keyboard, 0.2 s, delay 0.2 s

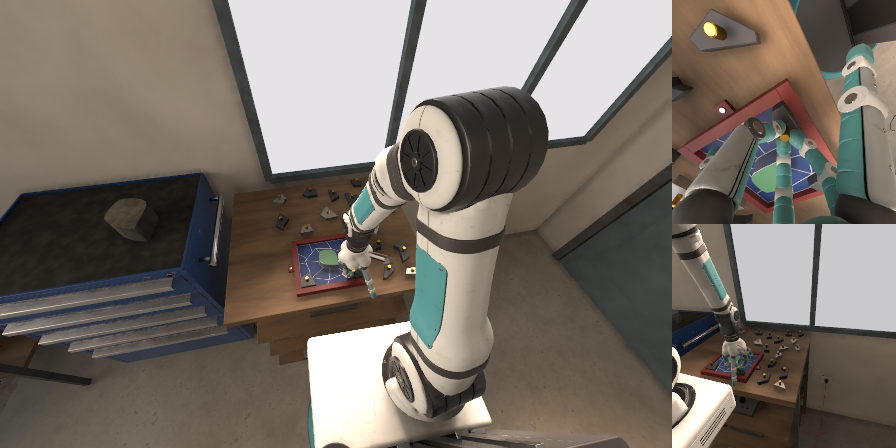R 60 749 392, 0 100 -1, -97 0 -26, 6, tips 0 -10 147, 100 -32 140, 7 10 147, -7 9 146, -89 -29 145. Base. Camera 804, 0 79 62, 100 0 0

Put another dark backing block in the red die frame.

> f2 x6
